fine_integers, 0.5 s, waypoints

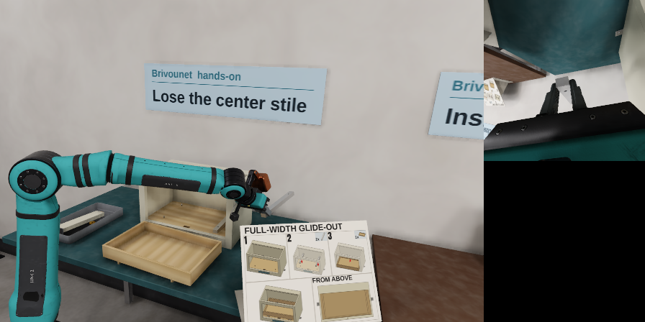R 442 -663 215, 59 -46 -66, 49 86 -16, 22. Base. Camera -608 -729 687, 96 15 -26, 16 -99 4
44173,-66298,21471,5112,22743,-4525,2164,0,0,0

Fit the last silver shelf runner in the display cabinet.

38972,-49848,28134,4844,21927,-5678,0,-3,22,1
